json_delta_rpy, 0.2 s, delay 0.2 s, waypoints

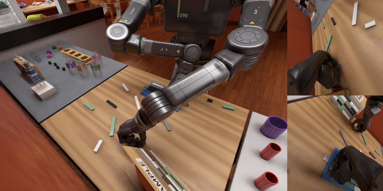R 310 41 10, -19 2 -98, 96 -19 -20, 3, tips 17 33 107, 19 57 108, 6 44 65, -10 42 58, -22 41 52. L 596 -52 2, 26 11 -96, 8 99 13, 10, tips 17 -29 107, 18 -65 108, 6 -43 74, -10 -40 66, -21 -39 59. Base. Camera 809 127 490, -64 -37 -67, -45 89 -6

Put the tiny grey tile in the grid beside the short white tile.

{"right": {"position": {"x": 1.7, "y": -2.0, "z": -0.7}, "rotation": {"roll": 4.8, "pitch": -0.9, "yaw": -0.1}, "grip": 0.00, "thumb": {"thumb_x": 1.0, "thumb_y": 4.0, "thumb_z": -3.0}, "index": {"index_x": 0.5, "index_y": -3.7, "index_z": -2.2}, "middle": {"middle_x": 0.0, "middle_y": 0.1, "middle_z": 0.0}, "ring": {"ring_x": 1.0, "ring_y": -1.4, "ring_z": 1.7}, "little": {"little_x": 0.6, "little_y": 0.1, "little_z": 0.1}}, "left": {"position": {"x": 0.1, "y": 0.0, "z": -0.1}, "rotation": {"roll": -0.3, "pitch": 0.1, "yaw": 0.8}, "index": {"index_x": -0.2, "index_y": 1.0, "index_z": 0.0}, "middle": {"middle_x": 0.7, "middle_y": -0.2, "middle_z": -1.3}, "ring": {"ring_x": -0.1, "ring_y": -0.4, "ring_z": -1.3}, "little": {"little_x": -0.4, "little_y": -0.1, "little_z": -0.9}}, "base": {"forward": -0.7, "left": -0.4, "turn_left": 0.0}}
